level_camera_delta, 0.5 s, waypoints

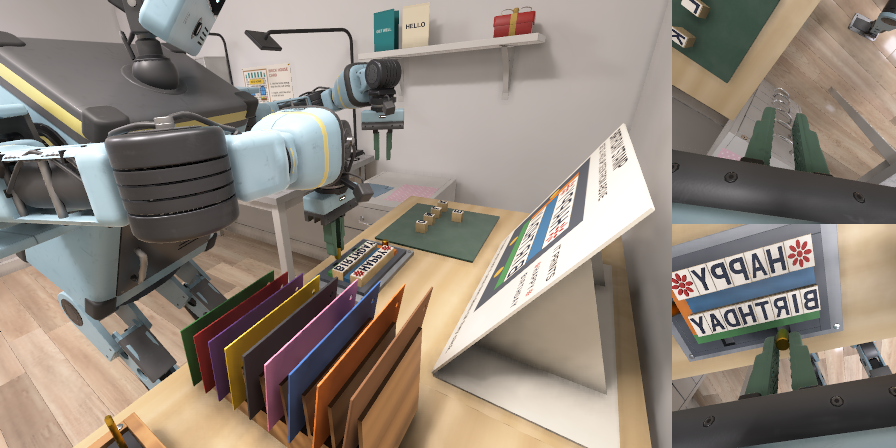R -22 307 570, -1 100 1, -58 0 -81, 13. L 118 207 907, -1 100 0, -98 -1 19, 20. Base. Camera 366, -3 41 91, 100 7 0

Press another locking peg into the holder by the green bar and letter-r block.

R498512502499500499488 L500500500 B500500500
